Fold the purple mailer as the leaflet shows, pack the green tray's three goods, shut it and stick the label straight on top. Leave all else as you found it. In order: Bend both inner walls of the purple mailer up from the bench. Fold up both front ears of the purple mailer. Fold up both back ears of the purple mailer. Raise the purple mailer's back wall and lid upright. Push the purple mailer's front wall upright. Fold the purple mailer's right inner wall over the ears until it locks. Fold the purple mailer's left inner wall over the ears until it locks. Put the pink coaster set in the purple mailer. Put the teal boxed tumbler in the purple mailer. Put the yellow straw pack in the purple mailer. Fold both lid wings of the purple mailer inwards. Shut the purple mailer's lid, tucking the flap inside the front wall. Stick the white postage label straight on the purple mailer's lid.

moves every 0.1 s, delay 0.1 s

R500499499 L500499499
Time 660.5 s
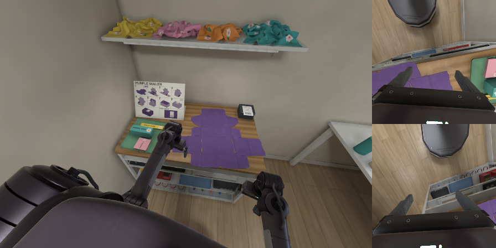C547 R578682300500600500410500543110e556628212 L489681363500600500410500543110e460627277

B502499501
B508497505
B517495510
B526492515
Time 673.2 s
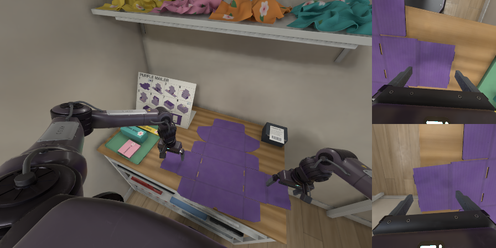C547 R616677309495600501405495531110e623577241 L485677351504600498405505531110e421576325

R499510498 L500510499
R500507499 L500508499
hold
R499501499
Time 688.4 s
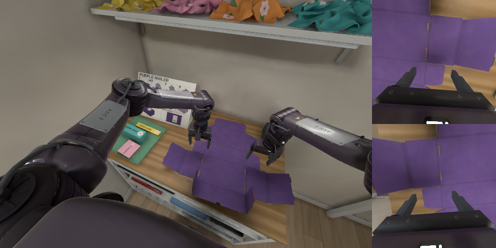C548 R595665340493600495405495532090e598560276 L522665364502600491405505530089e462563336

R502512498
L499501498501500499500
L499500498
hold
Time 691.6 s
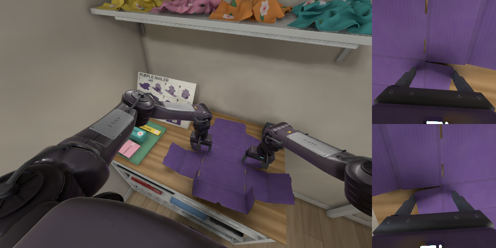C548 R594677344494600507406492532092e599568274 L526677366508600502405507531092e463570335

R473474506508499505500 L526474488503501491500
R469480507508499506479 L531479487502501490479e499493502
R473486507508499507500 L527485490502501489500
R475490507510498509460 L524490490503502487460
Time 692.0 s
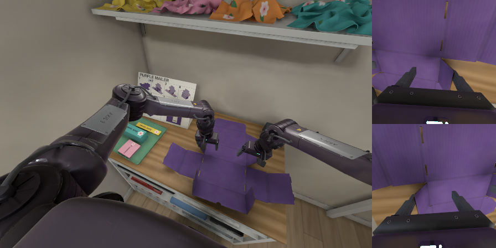C547 R584668347488598517406483529090e605564271 L536668363520598506407517533090e460567337

R479502505511498511460 L519502491503502485460
R483514504512497511460 L516514493503503484460
R485520503510497509473 L513521494502503486460
R487520503508498507500e497518497 L512521494502502490500
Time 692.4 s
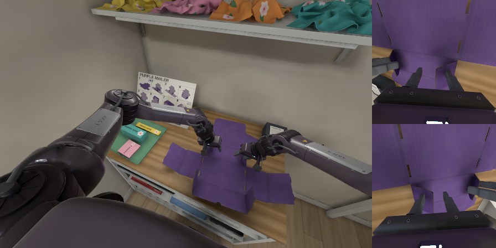C547 R575672350471590532409464521033e611571264 L545672360542590509415536538046e452573335

R491513502505499505500 L507512497501501494500
R498503499501500501500 L501502499500500499500
R507491497495502494500 L493491501500498507500
R515483494491503488500 L486484504500497515500
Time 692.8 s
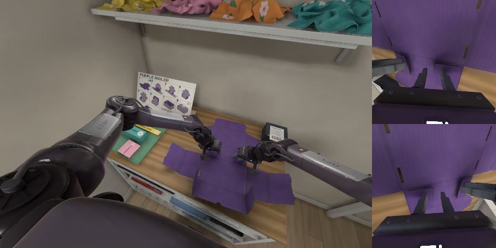C547 R573675350469588535410461519033e610573263 L547675359545589509416538538034e452576334

R519483494489503485500 L481483507500497518500
R522487493489503485500 L478487509500497519500e527482503
R525492494489503485500 L475492510500496519500
R527498494489504485486 L475497511501496518486
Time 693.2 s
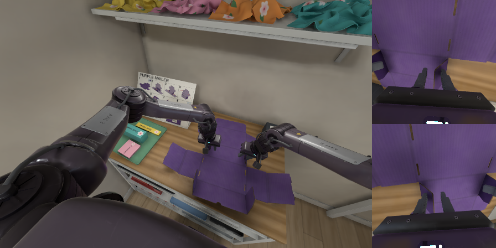C547 R582669348490597521405484528033e607565269 L538669363520597511407515534034e459568336

R518510495493503490500 L482510507501498513500
R509519497497501495500 L491519504500499506500
R504515497 L495515500
L498504499500500501500
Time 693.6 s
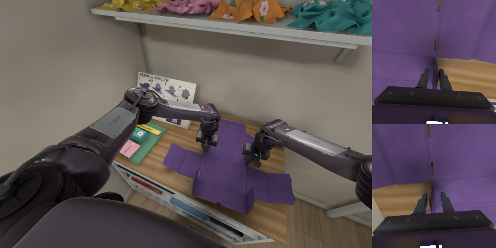C548 R589674347503599512405500532024e599567275 L532675366504599511405500531020e468569334

hold
R499499498500500500480 L500499498501500500480
hold
L499499499500500500500
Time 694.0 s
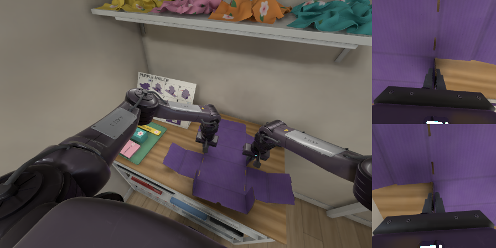C547 R589674347504599512405500532002e599567275 L532675366503599512405500531003e468569335

hold
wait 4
L498499499
hold
hold
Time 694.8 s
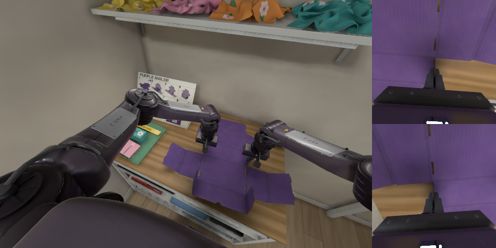C547 R589674347503599512405499532002e599567275 L532675366504599512405500531002e468569335

hold
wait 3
R500500498501500499500 L498499499501500500500
R500499496506500497500e508496495 L498498498507500498500
R500497495512500495500 L497496496513500497500
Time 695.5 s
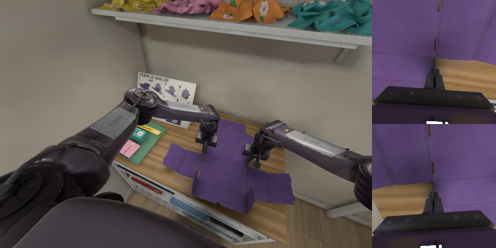C548 R589674347505599516405500531002e601566273 L532674366505599516405500531002e466569335

R499497494515500494500 L497496495516500496500
R499497494516500494500 L497496495516500495500
R499497494516500495500 L497496495516500495500
R499497494516501495500 L498496495516500495500
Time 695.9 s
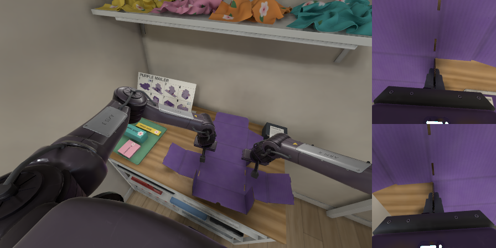C547 R588673345512592538405499531002e611565265 L531673364512592538405500531002e458569336

R499497494516501494500e510502488 L498497495516500495500e489508499
R499497494515500494524e507501491 L497497495515500495524e488512497
R500498496510500496500 L498497496510500497500e492509498
hold
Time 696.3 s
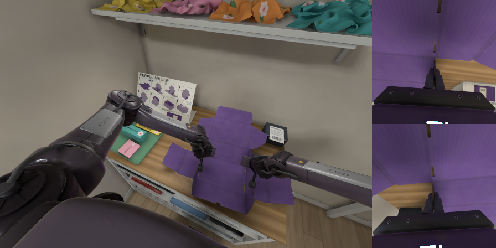C547 R587672343518582554405500531002e615565261 L530672362518582554405500531002e454572336

hold
hold
L500499499
hold
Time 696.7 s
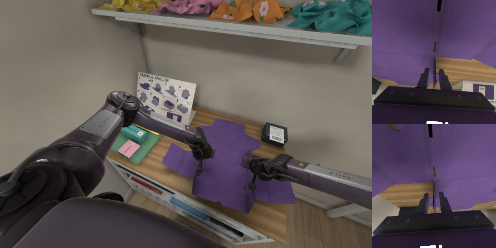C547 R588672343519581556405500532026e615565260 L530672362518581556405499531026e453572335

hold
hold
hold
R499498499500499500500 L500498499500501500500
R497492494497493499500e504498495 L499494495498507503500
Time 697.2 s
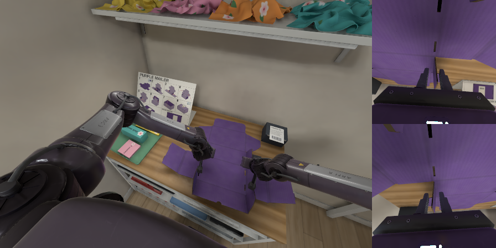C547 R588672343519581556405500531026e615565260 L530672362518581556405499532026e453572335

R495486489494487497503e509493490 L497490490497513505500
R494483487494484497500 L497487488496516506500
R494484487494484497500 L497487489496517506503
R495485487493484496500 L497488490496517507500
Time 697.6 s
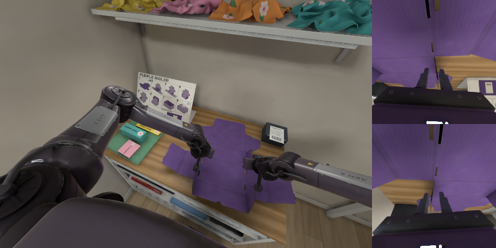C547 R586666339511585552401505512028e619560256 L530667358522585548414495550026e449566337

R493485488493484496506 L497489489496516507500
R491486490493484497500 L497488490496516506500e497484502
R488488491493484497512 L497488491495516506504
R484490494493484497500e493488511 L497490494495516506500
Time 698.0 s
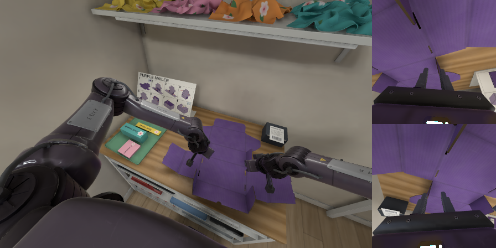C547 R583660334504589546401510490035e620554255 L529663355524589538428491568029e447561337

R482493496493484497512e490489514 L497491497496517506511
R481494498493484496500e488490515 L497493503496517507500
R480494499493484496513e487492516 L497494507496516507511
R480494499493484497500e485492518 L498495509496516506500
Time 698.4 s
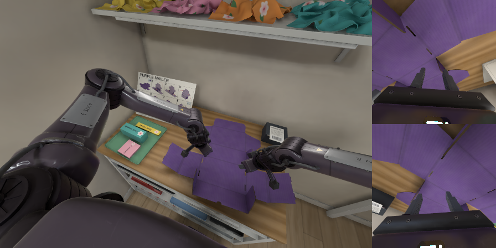C547 R575656332498594535409513461066e615548261 L528658354523594524451490587051e447554338

R480494498494484497512 L498496511496516506511
R481497497494484497500 L497497511496516507500
R483499497493484497505 L497496512496516507511
R485503497493484497500 L498495512496516506500
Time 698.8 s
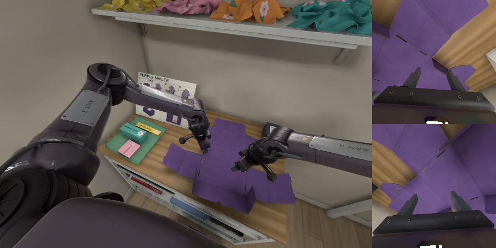C547 R567655332495596526420512441084e611546266 L527658359518597514472492596067e450552338

R487506497494484497500 L497496512496516506510
R489510495494484496500 L497496512496516506500
R492513495493483496500e479503517 L497496512496517506511e526494498
R493516495493484497500 L497495513496517506500
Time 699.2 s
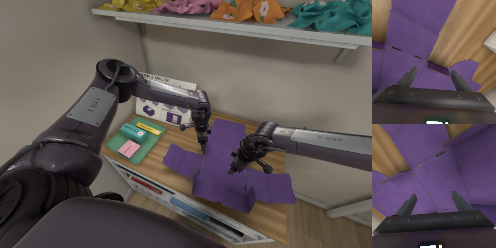C547 R561658331496599515438509422089e603546273 L525656364511599503498497600088e457550338

R494518495494484497500 L497495513497516507511
R495519494494484497500 L497496513497516507500e528509497
R496517495494485497500e483517511 L497496511496515506500e528513495
R497510496496491498500e490515506 L497498505497509504500
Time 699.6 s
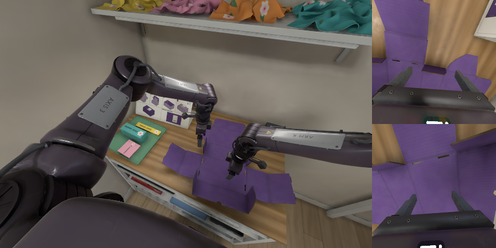C547 R558667329499600502463502407089e593551280 L524654372500600495526505596110e471550336

L499498501
hold
L500499498501500500500
hold
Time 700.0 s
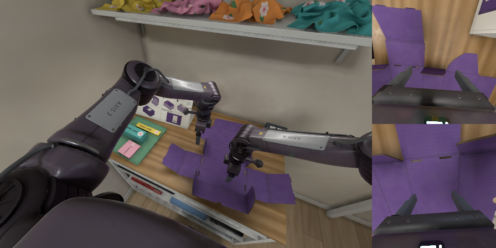C548 R558669328500600500468500405089e592553280 L524655373497600493531508595110e472550335

hold
hold
R501500500
L500499497
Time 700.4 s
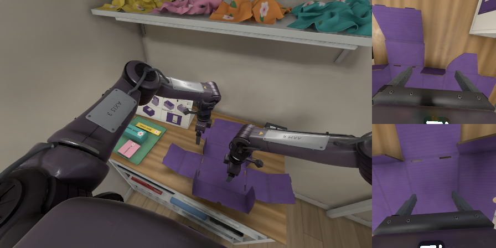C548 R558669328500600500468500405089e592552280 L524655373497600493531507595110e473550335

hold
hold
R500499499
hold
R500506498 L505507495
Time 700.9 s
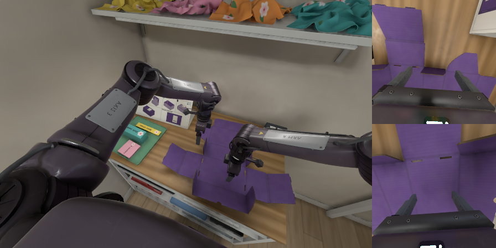C547 R558669329500600500468500405089e592553281 L524655373497600493531507595110e472550335

R499517496500499500500e498520501 L515521489
R499524495e498524499 L519529486
R500523496501499500500e495521502 L514530488500500499500
R500519497 L507522492
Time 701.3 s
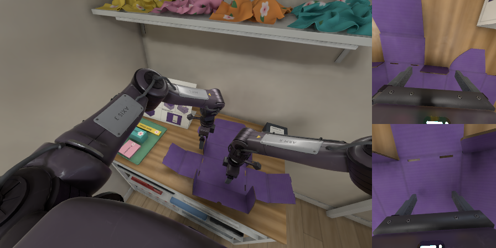C547 R558676328500600500469500405089e592558281 L529662369497600493531507595110e478556334

R499515498 L501509496
R498510499 L498502496
L496503491
R499508499500500500500 L496501489
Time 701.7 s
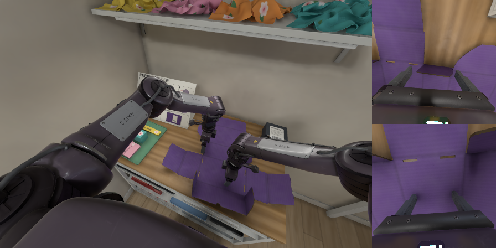C547 R558681328500600500469500405089e590563282 L531668368498600494531507595110e480560334

L496493488
L495487486499500501500
L494485483
L493485480498502501500
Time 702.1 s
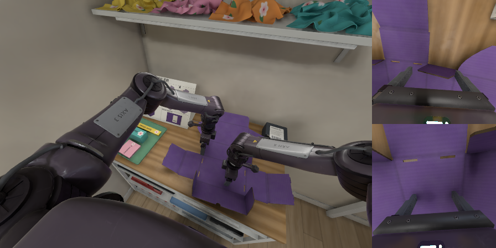C547 R558681328500600500469500405089e590563282 L530665364499600495531505595110e475557336

L491486478498504501500
L488489477497508501500
L485492476497512502500
L484494475497515502500
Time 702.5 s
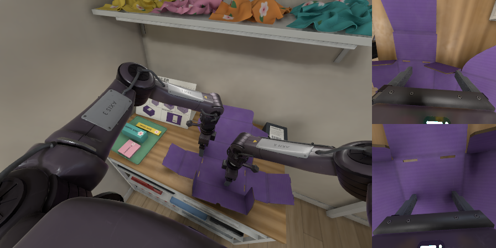C547 R558681328500600500469500405089e590563282 L527658357499600496539504592110e466550338

L483497475497517502500e490490501
L483500476497517502500e493492500
L484503475497517502500e495495500
L485507475497513502500e493498501
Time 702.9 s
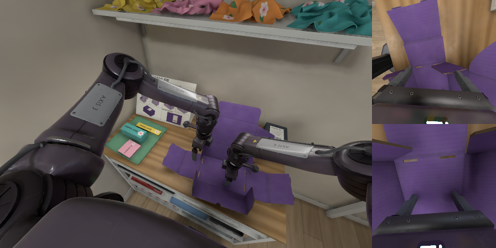C547 R558681328500600500469500405089e590563282 L522655349497600497557504582110e462546338

L487510475497508501500e497502500
L490512481497504501500e500506500
L495513490497502502500
L497512497
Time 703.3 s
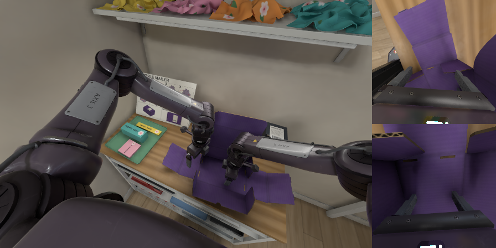C547 R559681329500600500469500405089e591563283 L517657340497600497568504574110e459544339

hold
hold
R491488492502500506500
R483469485504500512500 L498510500
